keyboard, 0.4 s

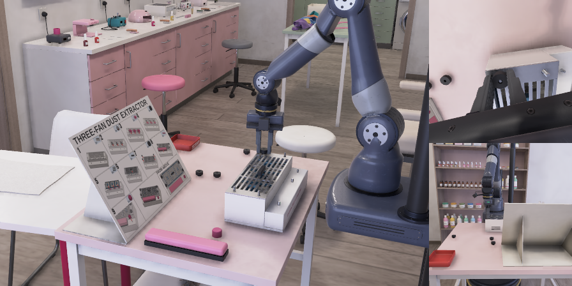R 166 610 1561, 0 100 0, 98 0 -20, 22. Base. Camera 718, 1 35 94, 100 -2 0

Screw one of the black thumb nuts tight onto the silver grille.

> e47 x9
